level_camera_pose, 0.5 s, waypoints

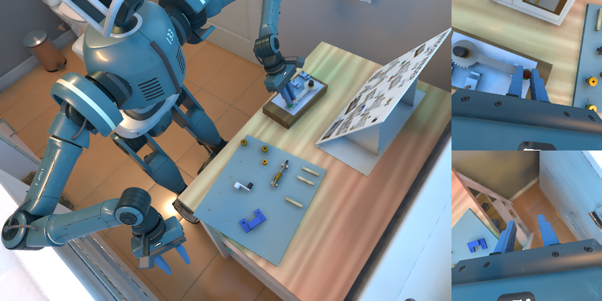R -208 734 126, 23 89 -39, -90 4 -44, 41. L 129 807 670, 38 88 -29, -60 0 -80, 14. Base. Camera 894, -10 86 51, 99 12 0
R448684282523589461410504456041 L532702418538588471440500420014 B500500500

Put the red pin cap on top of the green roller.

L532703418538588471440500420000
